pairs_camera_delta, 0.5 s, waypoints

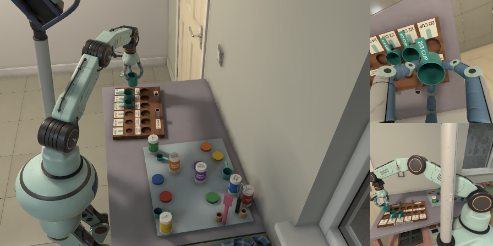R -283 -257 2055, -3 74 67, 62 -51 59, 49, tips 0 -33 146, 28 16 146, -28 16 146. Base. Camera 1344, 4 -74 -67

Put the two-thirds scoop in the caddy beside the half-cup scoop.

position x=-26 y=+25 z=+30 rotation rx=+0.3 ry=+0.1 rz=+0.6 grip=-15 thumb thumb_x=+0 thumb_y=+5 thumb_z=-2 index index_x=-8 index_y=-5 index_z=-3 middle middle_x=+8 middle_y=-4 middle_z=-3 | base forward=+0 left=+0 turn_left=+0.0
